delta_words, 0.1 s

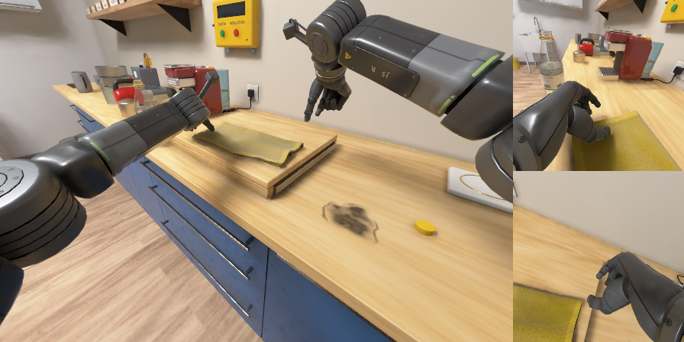R 158 142 526, -17 95 27, 71 -7 70, 23, tips 15 20 124, 15 72 126, 6 44 75, -10 40 66, -21 39 60. L -171 212 631, 28 67 68, 82 21 -54, 27, tips 15 -17 125, 15 -74 125, 6 -44 74, -10 -40 66, -22 -39 60. Head -4 16. Camera 295, 1 53 85, 100 -2 0

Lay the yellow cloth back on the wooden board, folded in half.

R up 1 near 1 tipaway 0 close 1t500500501i500500500m500500500r500500500l501500500 L left 25 up 22 near 18 tipright 3 close 1t499498499i500500500m500500500r500500501l500500500
